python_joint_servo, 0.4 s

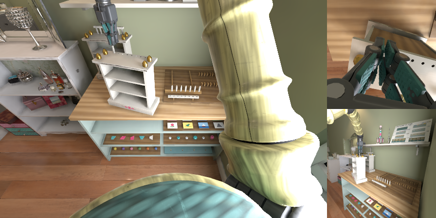R joints 137 6 27 66 -23 -77 65, 890 -98 364, -1 0 -100, -68 -73 0, 4. Torso joints 515. Base. Camera 123 -34 614, 63 -29 -73, -42 -91 0
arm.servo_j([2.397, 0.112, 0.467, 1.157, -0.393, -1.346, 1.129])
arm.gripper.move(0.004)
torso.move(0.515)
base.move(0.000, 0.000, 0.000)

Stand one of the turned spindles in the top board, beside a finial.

arm.servo_j([2.396, 0.113, 0.468, 1.159, -0.395, -1.345, 1.122])
arm.gripper.move(0.015)
